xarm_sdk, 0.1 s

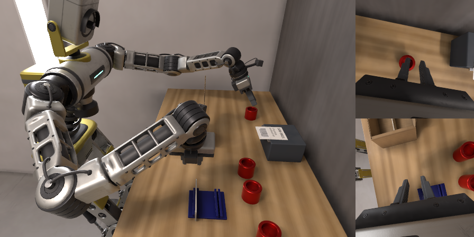R 459 -238 93, -1 43 -90, 100 2 0, 30. L 686 159 92, 52 -3 -86, -5 -100 0, 24. Base. Camera 488 -749 533, -11 85 -51, 99 12 -2
right.set_servo_cartesian([459.1, -237.6, 93.4, 180.0, -25.5, 91.2])
right.set_gripper_position(232)
left.set_servo_cartesian([686.0, 159.5, 92.0, -179.9, -31.1, -2.9])
left.set_gripper_position(184)
base.move(0.0, 0.0, 0.0)

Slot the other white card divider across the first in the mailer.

right.set_servo_cartesian([470.0, -286.5, 90.5, 179.8, -25.3, 91.7])
left.set_servo_cartesian([686.1, 159.5, 91.9, -179.9, -31.1, -2.9])
